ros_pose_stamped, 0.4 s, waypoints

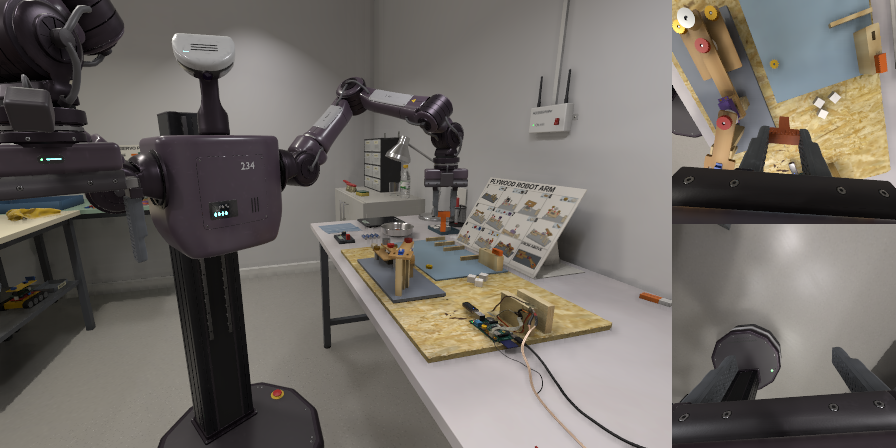R 425 -323 298, 0 0 -100, 0 -100 0, 110. L 379 503 219, 0 1 -100, 81 59 1, 33. Base. Camera 847 -339 410, -72 66 -23, 68 73 -3
right_pose: {position: {x: 0.4250, y: -0.3228, z: 0.2985}, orientation: {x: -1.000, y: 0.000, z: 0.001, w: 0.000}}
right_gripper: {position: 0.1100}
left_pose: {position: {x: 0.3793, y: 0.5031, z: 0.2191}, orientation: {x: 0.454, y: 0.891, z: 0.003, w: 0.000}}
left_gripper: {position: 0.0329}
base: {forward: 0.0000, left: 0.0000, turn_left: 0.000}

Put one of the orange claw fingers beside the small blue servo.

right_pose: {position: {x: 0.4253, y: -0.3231, z: 0.2981}, orientation: {x: -1.000, y: 0.000, z: 0.000, w: 0.001}}
left_pose: {position: {x: 0.3626, y: 0.4170, z: 0.2299}, orientation: {x: 0.771, y: 0.637, z: 0.002, w: -0.002}}
left_gripper: {position: 0.0012}
base: {forward: 0.0000, left: -0.0001, turn_left: 0.000}
